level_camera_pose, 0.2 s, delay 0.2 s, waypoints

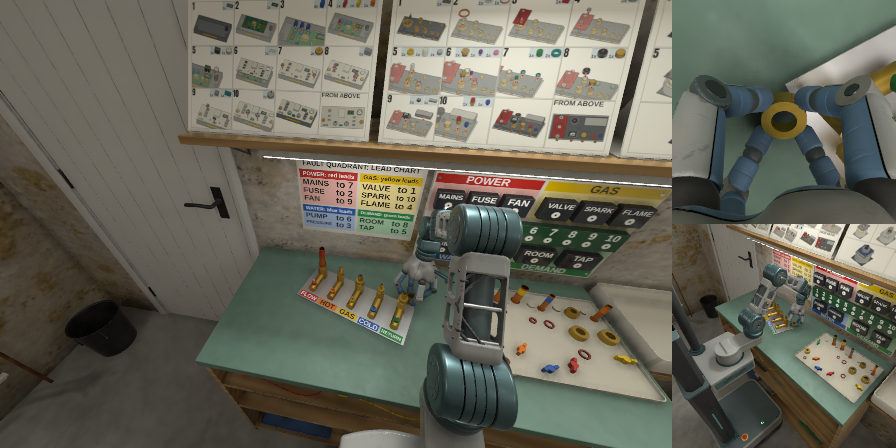R 262 702 500, -12 97 -22, -99 -9 14, 36, tips 0 -26 157, 27 0 157, 0 28 157, -28 0 157. Base. Camera 735, 0 61 79, 100 0 0
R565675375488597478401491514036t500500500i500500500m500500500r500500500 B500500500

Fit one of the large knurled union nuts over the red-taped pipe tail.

R565660377492599485402495520021t500512495i481500491m500482492r518500492
